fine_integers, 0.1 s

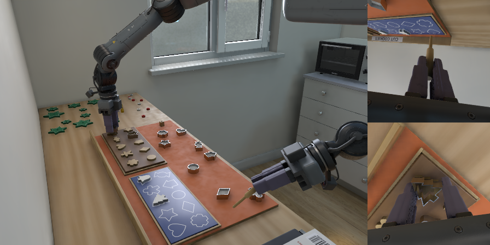R 508 -567 51, 1 0 -100, -65 -76 0, 41. L 361 111 132, 74 -45 -50, 52 86 1, 11. Base. Camera 744 485 499, -44 -81 -39, -88 48 -3
50756,-56696,5150,-29483,10817,-79,4101,36090,11141,13228,5715,20317,-3222,1094,0,0,0

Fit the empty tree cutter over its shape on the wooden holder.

50773,-56698,5063,-29445,10877,-19,3106,36094,11141,13232,5715,20317,-3221,0,-6,-13,0
